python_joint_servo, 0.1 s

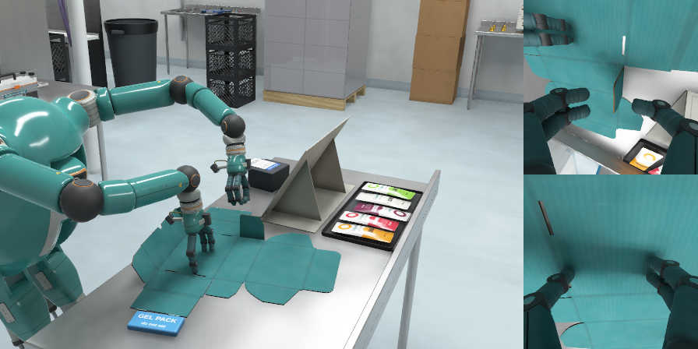R joints 95 40 -75 85 77 -80 -23, 553 -56 20, 14 2 -99, -1 100 2, 95, tips 0 -57 146, 12 55 147, -12 56 147. L joints 108 58 -90 81 109 -56 -51, 619 125 107, 20 -34 -92, 8 94 -34, 48, tips 0 33 129, 12 -32 131, -12 -32 131. Torso joints 438. Base. Camera 1009 -1302 797, -21 90 -37, 97 23 1
right.servo_j([1.664, 0.691, -1.315, 1.491, 1.349, -1.388, -0.404])
right.gripper.move(0.095)
right.move_thumb(0.000, -0.057, 0.146)
right.move_index(0.012, 0.055, 0.147)
right.move_middle(-0.012, 0.056, 0.147)
left.servo_j([1.883, 1.011, -1.573, 1.415, 1.905, -0.977, -0.888])
left.gripper.move(0.048)
left.move_thumb(0.000, 0.033, 0.129)
left.move_index(0.012, -0.032, 0.131)
left.move_middle(-0.012, -0.032, 0.131)
torso.move(0.438)
base.move(0.000, 0.000, 0.000)

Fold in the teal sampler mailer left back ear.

right.servo_j([1.664, 0.678, -1.328, 1.482, 1.338, -1.392, -0.398])
right.gripper.move(0.097)
right.move_thumb(0.000, -0.056, 0.146)
right.move_index(0.012, 0.062, 0.146)
right.move_middle(-0.012, 0.056, 0.146)
left.servo_j([1.871, 1.112, -1.590, 1.504, 1.877, -1.037, -0.884])
left.move_thumb(0.000, 0.034, 0.129)
